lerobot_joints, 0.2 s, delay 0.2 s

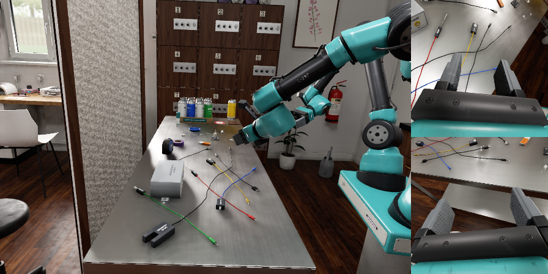R joints 42 5 137 89 50 25, 382 -357 162, 80 46 -38, 50 -87 1, 94. L joints -8 28 106 72 26 80, 616 70 192, 49 -71 -51, -72 -66 22, 55. Camera 639 1025 479, 11 -95 -30, -99 -13 4
{"right_j1.pos": 42.4, "right_j2.pos": 5.2, "right_j3.pos": 137.0, "right_j4.pos": 89.4, "right_j5.pos": 49.6, "right_j6.pos": 25.0, "right_grip.pos": 100, "left_j1.pos": -8.2, "left_j2.pos": 28.0, "left_j3.pos": 105.7, "left_j4.pos": 71.6, "left_j5.pos": 25.9, "left_j6.pos": 80.3, "left_grip.pos": 59}

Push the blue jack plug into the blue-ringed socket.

{"right_j1.pos": 42.4, "right_j2.pos": 5.2, "right_j3.pos": 137.0, "right_j4.pos": 89.4, "right_j5.pos": 49.6, "right_j6.pos": 25.0, "right_grip.pos": 100, "left_j1.pos": -10.4, "left_j2.pos": 32.7, "left_j3.pos": 103.4, "left_j4.pos": 62.4, "left_j5.pos": 33.4, "left_j6.pos": 76.5, "left_grip.pos": 59}
